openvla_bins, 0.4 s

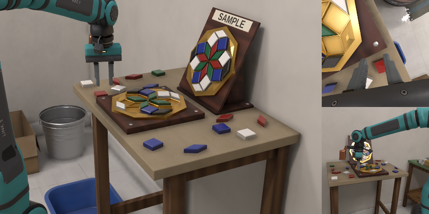R -182 -82 1462, -1 92 39, -98 7 -19, 31. Camera 579, 1 -92 -40

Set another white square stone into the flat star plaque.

92 104 187 129 109 120 71
